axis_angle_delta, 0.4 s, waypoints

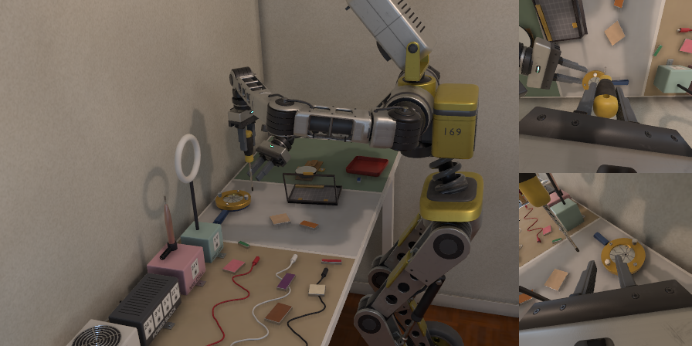R 547 -3 96, 45 74 -50, 86 -51 0, 34. L 530 78 238, 0 0 -100, 25 97 0, 33. Base. Camera -142 1696 949, 33 -84 -42, -94 -33 -8

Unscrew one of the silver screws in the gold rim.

right position: 1.8 3.4 -5.3; rotation: 0.47 -0.28 0.84 0.3
left position: 0.0 0.0 0.0; rotation: -0.43 -0.45 0.78 0.3; gripper: 0.0
base: 0.0 0.0 0.0
